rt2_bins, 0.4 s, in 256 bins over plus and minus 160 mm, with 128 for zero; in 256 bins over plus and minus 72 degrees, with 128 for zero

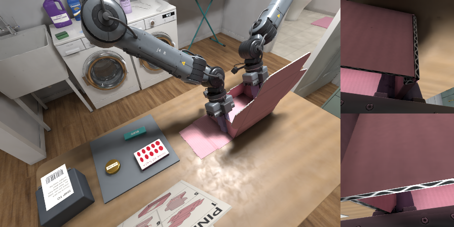R 421 -84 880, 53 2 -85, -3 100 0, 7. L 380 137 891, 50 3 -87, -6 100 0, 13. Base. Camera 658 -411 1418, -60 26 -76, 49 87 -9

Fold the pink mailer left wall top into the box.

0 128 128 128 128 128 128 255 128 128 119 128 128 128 179 128 128 128
